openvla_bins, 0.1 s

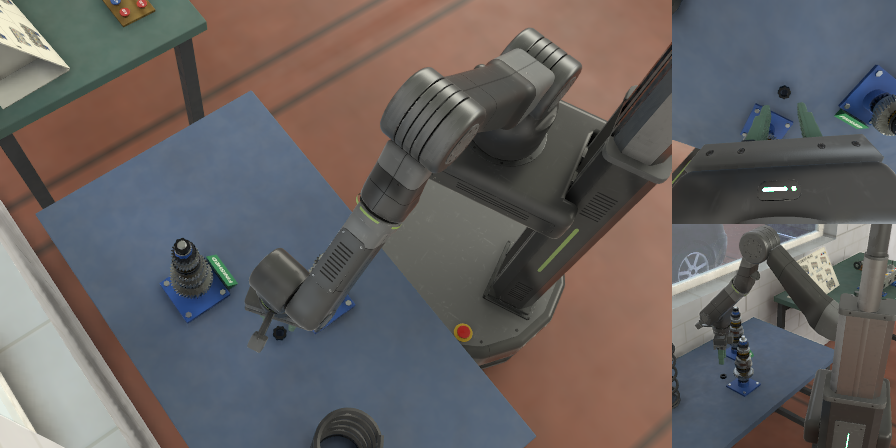R -102 175 1344, -7 40 91, -95 -30 6, 38. Base. Camera 1397, 7 -41 -91

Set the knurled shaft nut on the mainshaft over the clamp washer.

127 133 138 128 127 128 89 128 128 128
